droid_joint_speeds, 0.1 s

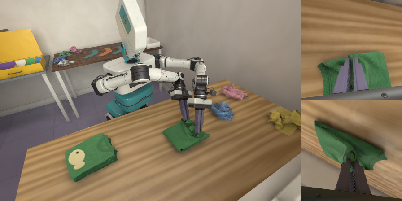R joints 116 -15 -114 87 -100 99 -74, 502 6 863, 63 -48 -61, 32 88 -36, 7. L joints 92 23 -84 82 -92 59 46, 601 -31 865, 35 -50 -79, -32 -86 40, 7. Torso joints 195. Base. Camera 822 -549 1450, -60 55 -59, 70 71 -6

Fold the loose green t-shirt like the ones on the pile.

[-0.30, 0.03, 0.12, -0.07, -0.29, 0.18, -0.01, 0.95, -0.08, 0.03, -0.03, -0.01, -0.03, -0.07, -0.06, 0.95, 0.000, 0.000, 0.000, 0.00]
